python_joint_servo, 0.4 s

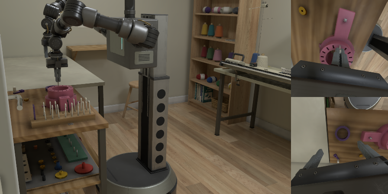R joints 130 44 -126 119 -71 21 146, 458 -329 219, 0 0 -100, -24 97 0, 110. L joints 110 -10 -114 89 -63 20 -81, 474 -56 132, 0 0 -100, -100 3 0, 3. Torso joints 682. Base. Camera 807 1631 531, -45 -85 -29, -88 47 2
right.servo_j([2.274, 0.767, -2.205, 2.086, -1.236, 0.365, 2.555])
right.gripper.move(0.110)
left.servo_j([1.925, -0.182, -1.987, 1.558, -1.093, 0.351, -1.419])
left.gripper.move(0.003)
torso.move(0.682)
base.move(0.000, 0.000, 0.000)

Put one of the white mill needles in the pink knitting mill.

left.gripper.move(0.018)
